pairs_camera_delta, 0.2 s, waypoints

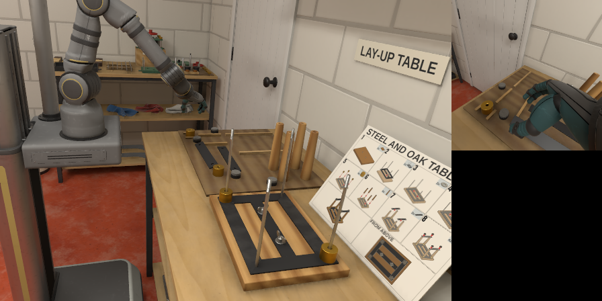R -131 -155 1323, -27 59 76, 92 -8 38, 51, tips 12 7 104, 20 71 105, 6 71 106. Base. Camera 571, 9 -91 -40

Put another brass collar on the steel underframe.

position x=-24 y=+1 z=+72 rotation rx=+0.7 ry=-6.0 rz=-2.5 thumb thumb_x=+0 thumb_y=+0 thumb_z=+0 index index_x=+0 index_y=-1 index_z=+0 middle middle_x=+0 middle_y=+0 middle_z=+0 | base forward=+0 left=+0 turn_left=+0.0
